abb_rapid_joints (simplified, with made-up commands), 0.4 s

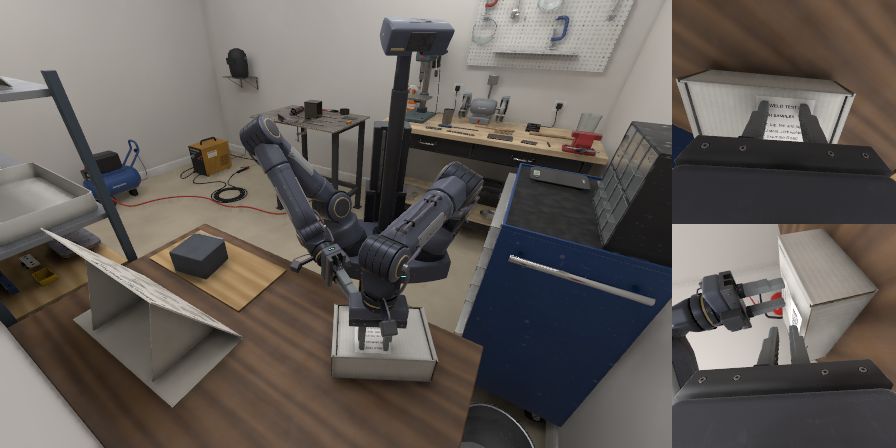R joints 44 23 42 140 141 41 -101, 458 -113 107, 80 57 -20, -21 -5 -98, 13. L joints -30 60 3 46 -21 83 39, 578 -62 88, 4 0 -100, 5 -100 0, 40. Torso joints 442. Base. Camera 986 -113 640, -84 -7 -53, -9 100 1
T_ROB_R: MoveAbsJ [44.5,23.0,41.7,140.3,140.7,40.9,-101.5], v10, fine, tool0;
T_ROB_R: g_MoveTo 13.2;
T_ROB_L: MoveAbsJ [-30.2,60.4,3.0,46.3,-21.2,82.7,38.5], v10, fine, tool0;
T_ROB_L: g_MoveTo 39.6;
Set_torso [441.8];
Set_base [0.0,0.0,0.0];

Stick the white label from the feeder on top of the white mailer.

T_ROB_R: MoveAbsJ [63.8,8.4,43.8,140.7,110.0,45.4,-72.2], v200, fine, tool0;
T_ROB_L: MoveAbsJ [-30.9,58.5,2.7,49.2,-21.6,80.9,39.5], v30, fine, tool0;
T_ROB_L: g_MoveTo 39.8;
Set_base [0.2,0.1,0.0];
